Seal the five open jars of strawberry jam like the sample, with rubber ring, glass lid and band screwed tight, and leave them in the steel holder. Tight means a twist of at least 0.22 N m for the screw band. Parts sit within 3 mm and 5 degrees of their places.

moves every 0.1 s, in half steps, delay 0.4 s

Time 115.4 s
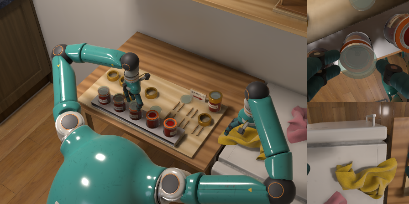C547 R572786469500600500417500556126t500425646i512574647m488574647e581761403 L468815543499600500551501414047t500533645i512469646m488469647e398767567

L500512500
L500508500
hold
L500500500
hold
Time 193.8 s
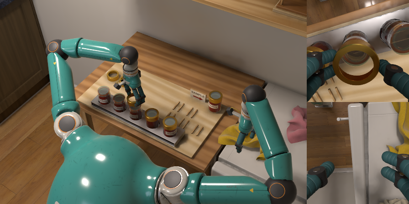C547 R570792470500600500556500583063t500459646i512540646m488540647e582764404 L468809543500600501438499578051t500533645i512465646m488466646e396757563

hold
L502502503
L504506505
L504508505
L501510502
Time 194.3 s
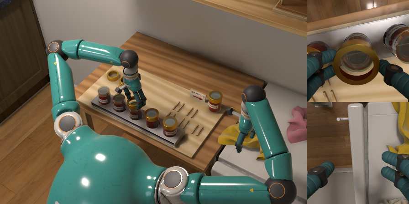C547 R570792471500600500556500583063t500459646i512540646m488540647e582764404 L468812543500600500434500575051t500533645i512465646m488466646e396758563

L500510500
L500512500
L500512500
L500512500
L500510500
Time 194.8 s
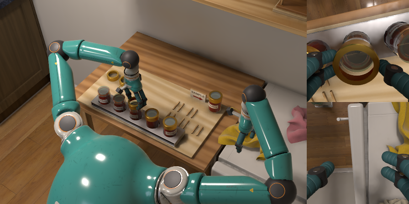C547 R570792471500600500556500583063t500459646i512540646m488540647e582764404 L468814544500600500434500575051t500533645i512465646m488466646e396759564

L500510500
L500510500
L500508500
L500500500
hold
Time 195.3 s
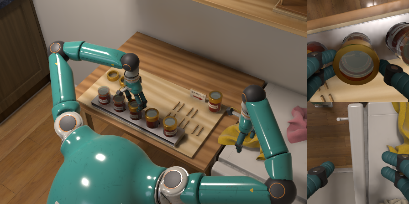C547 R570792471500600500556500583063t500459646i512540646m488540647e582764404 L468817544500600500434500575051t500533645i512465646m488466646e396760564

hold
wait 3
L501502502500550500500
L503502500502598499500
L503502500502616499500
L502502499501620502500e504508505
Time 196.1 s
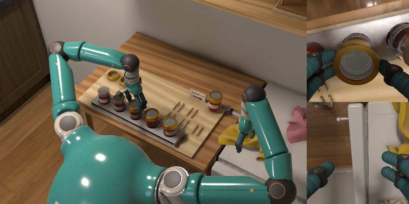C547 R570792471500600500556500583063t500459646i512540646m488540647e582764404 L468818544500600500434500575051t500533645i512465646m488466646e396761564

L502502499501618502500
L502502499502618499500
L502502499502618499500
L500502497502620499500
L500502497503620500500e501510504
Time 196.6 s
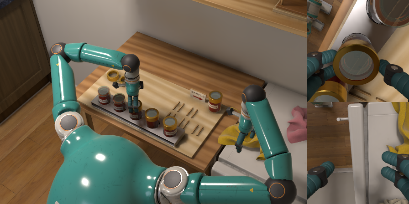C547 R570792471500600500556500583063t500459646i512540646m488540647e582764404 L469818544500600500520500598051t500533645i512465646m488466646e397763566

L499502498503620500500
L499502498502618499500
L499502498500620500500e501514504
L499502498500620500500
L497502500502620499500
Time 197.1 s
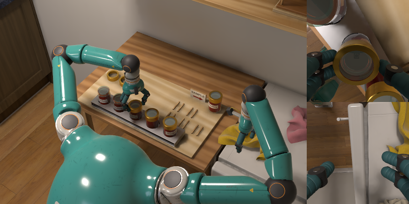C547 R570792471500600500556500583063t500459646i512540646m488540647e582764404 L469818543500600500597500525051t500533645i512465646m488466646e398767567

L498502501502618499500e498514504
L498502501500618500500
L498502501500618500500
L498504501500620500500e501518504
L498502501500618500500
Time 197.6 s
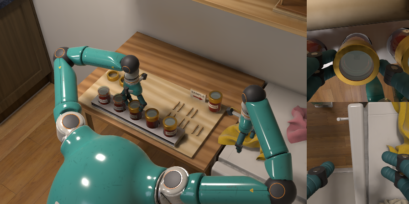C547 R570792471500600500556500583063t500459646i512540646m488540647e582764404 L468818543500600500565500424051t500533645i512465646m488466646e399771568

L500502503500618500500
L500502503500620500500e502514503
L500502503500618500500
L501502502500618500500
L501502502500610500500e505516504
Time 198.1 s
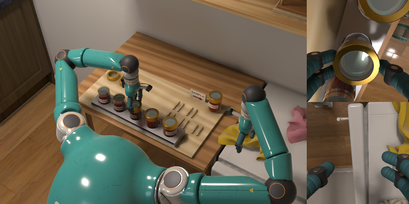C547 R570792470500600500556500583063t500459646i512540646m488540647e582764404 L468818543500600500460500408051t500533645i512465646m488466646e399776569

L500502500500570500500
L500502500502526499500
hold
hold
Lt500475493i500522495m500522495
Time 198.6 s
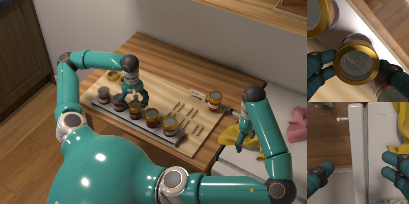C547 R570792471500600500556500583063t500459646i512540646m488540647e582764404 L468818544500600499401500488051t500533645i512465646m488466646e400780570

L500500500500500500500t500491498i500508499m500508499
L500500500500498500500t500501500i500499500m500499500
L500500500500486500500t500502500i500498500m500498500
L500500500500448500500t500503500i500497500m500497500
L499500498498410501500t500503500i500496500m500496500
L499500498498392501500t500506500i500495500m500495500e492482496
L500500497500390500500i500497500m500497500
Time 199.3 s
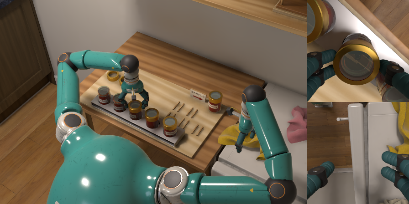C547 R570792471500600500556500583063t500459646i512540646m488540647e582764404 L468818544500600500400500492054t500535645i512464647m488464646e401780571

L500498497500390500500
L502500499499388498500e494482495
L502500499499388498500
L502500499500388500500
L502500499500390500500e495484496
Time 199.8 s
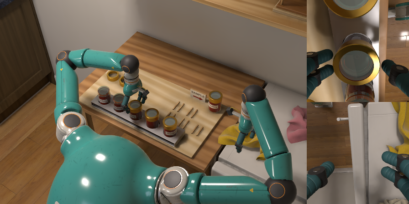C547 R570792471500600500556500583063t500459646i512540646m488540647e582764404 L468818543499600500442500419065t500541645i512459647m488460646e400777570

L503500500499390498500
L503498500499388498500
L503498500498388501500e499482496
L501500502498388501500
L501500502500390500500
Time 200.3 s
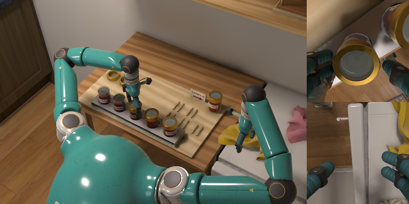C547 R570792471500600500556500583063t500459646i512540646m488540647e582764404 L468818543500600500541500409066t500542645i512459647m488460646e399773569

L500500500500390500500
L501500502500396500500e499486496
L501500502499434498500
L500500500
L499502498500496500500
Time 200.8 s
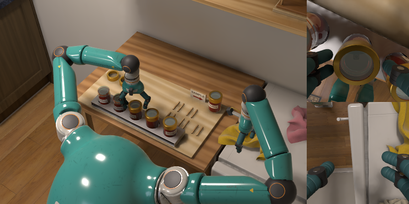C547 R570792471500600500556500583063t500459646i512540646m488540647e582764404 L469818543500600500599500490066t500542645i512459647m488460646e398769568

L500500500
hold
Lt500495500i500504500m500504500
Lt500488500i500512500m500512500
Lt500488500i500512500m500512500
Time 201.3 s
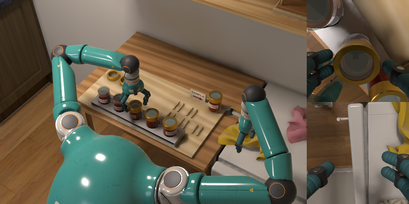C547 R570792471500600500556500583063t500459646i512540646m488540647e582764404 L469818543501600500596499529066t500542645i512459647m488460646e397767567

Lt500497500i500502500m500502500
Lt500487497i500510498m500509498
Lt500474492i500520495m500519495
Lt500468489i500526493m500525493
hold
Lt500467488i500528492m500527492
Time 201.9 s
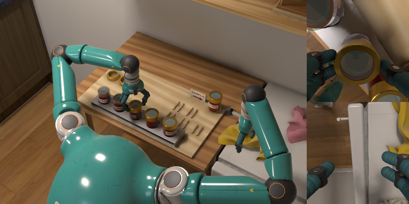C547 R570792471500600500556500583063t500459646i512540646m488540647e582764404 L469818543501600500596499529054t500536645i512464647m488465647e398767567

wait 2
L500502500500520500500
L500508500500556500500
L499514498500582500500
L499516498501592502500
L499516498501592502500
L499516498500592500500
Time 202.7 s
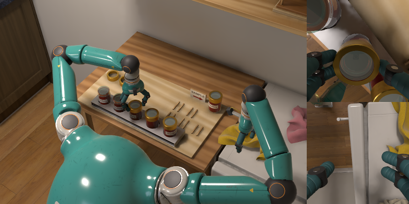C547 R570792471500600500556500583063t500459646i512540646m488540647e582764404 L469819543501600500598499518051t500533645i512465646m488466646e398768567

L497516500500592500500
L497518500500592503500
L497518500500592503500
L498516501501592502500
L498516501500590500500
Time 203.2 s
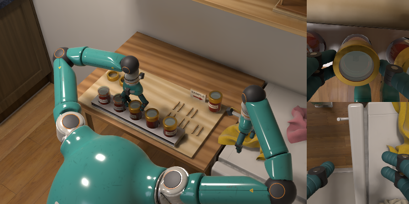C547 R570792470500600500556500583063t500459646i512540646m488540647e582764404 L469819543501600500579499439050t500533644i512465646m488466646e398772568

L498518501498592501500
L498518501500592503500
L498516501501590502500
L498516501501592502500
L498518501501592502500
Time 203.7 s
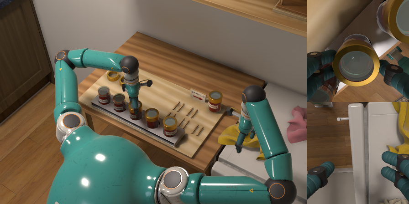C547 R570792470500600500556500583063t500459646i512540646m488540647e582764404 L468819543501600500506500400050t500533644i512465646m488466646e399776569

L500516503501592502500
L500516503501592502500
L500518503500592500500
L500518503500590500500
L500516500501566502500
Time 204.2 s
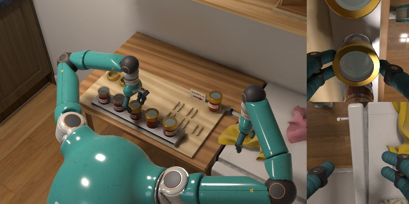C547 R570792470500600500556500583063t500459646i512540646m488540647e582764404 L468819543500600500430500429050t500533644i512465646m488466646e400781571

L500516500501530502500
hold
hold
L498510501t500478494i500519497m500518497e494496499
L498504501t500495499i500505500m500504500e493486498
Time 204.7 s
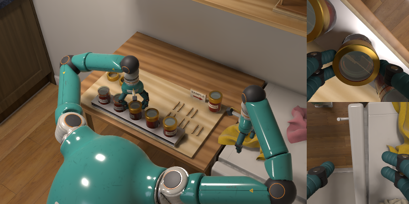C547 R570792470500600500556500583063t500459646i512540646m488540647e582764404 L468819543500600500400500491050t500533644i512465646m488466646e402785571

Lt500501500i500499500m500499500e493488498
L500506500t500502500i500498500m500498500
Lt500503500i500497500m500497500
L500500500t500505500i500495500m500495500
L500478500t500507501i500495500m500495500e499480498
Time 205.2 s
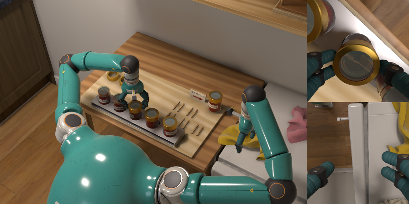C547 R570792470500600500556500583063t500459646i512540646m488540647e582764404 L468819543499600500400499493052t500534644i512464647m488465646e402783571

L499456506500492500500t500505501i500497500e500470497
L494456525500456500500i500499500e481456489
L489468549499418498500e463456485
L486486564499400498500e457476487
L482498569500396500500e464488490
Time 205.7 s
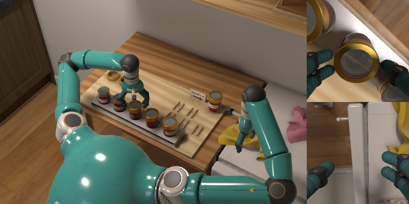C547 R570792471500600500556500583063t500459646i512540646m488540647e582764404 L468817544499600500400499493065t500541645i512458646m488460646e401781571

L484508571500396500500
L484512571500396500500
L482516569500396500500
L482516569500396500500
L484520568500396500500e486500495
